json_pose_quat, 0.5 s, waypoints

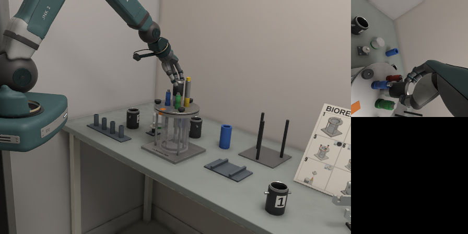R 480 414 278, 43 -10 -90, 26 97 1, 31, tips 14 23 124, 24 68 125, 6 70 125. Base. Camera 532 -933 596, -4 95 -32, 100 6 7
{"arm": {"position": [0.480, 0.414, 0.278], "rotation": [0.224, 0.127, 0.966, -0.023], "gripper": 0.031, "thumb": [0.014, 0.023, 0.124], "index": [0.024, 0.068, 0.125], "middle": [0.006, 0.070, 0.125]}, "base": [0.000, 0.000, 0.000]}

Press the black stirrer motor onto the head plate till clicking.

{"arm": {"position": [0.481, 0.414, 0.278], "rotation": [0.225, 0.122, 0.966, -0.029], "gripper": 0.036, "thumb": [0.014, 0.019, 0.124], "index": [0.024, 0.071, 0.125], "middle": [0.006, 0.073, 0.125]}, "base": [0.000, 0.000, -0.001]}
